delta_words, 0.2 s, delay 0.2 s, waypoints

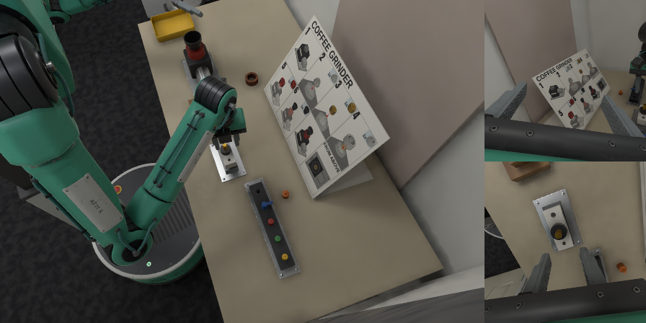R -92 805 455, 1 100 0, 98 -1 18, 43. L -126 618 813, 83 7 -56, -55 36 -76, 110. Base. Camera 944, -6 90 44, 100 6 0

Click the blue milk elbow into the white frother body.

R right 53 down 8 near 79 tipaway 1 cw 40 tipleft 1 L near 1 tipaway 0 B500500500
